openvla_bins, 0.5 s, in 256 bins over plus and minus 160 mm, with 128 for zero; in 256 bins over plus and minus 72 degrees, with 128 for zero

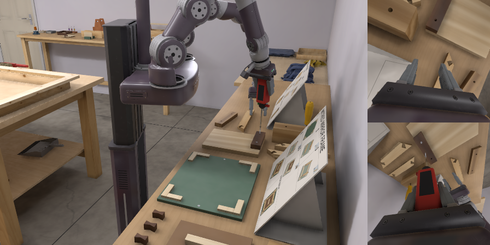R 329 -131 1330, 28 73 63, -72 -27 63, 46. L 355 -44 1571, -5 100 -6, -99 -4 11, 54. Base. Camera 659, 0 -92 -39

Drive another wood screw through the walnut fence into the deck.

139 118 165 127 118 123 98 128 128 128 128 128 128 147 128 128 128
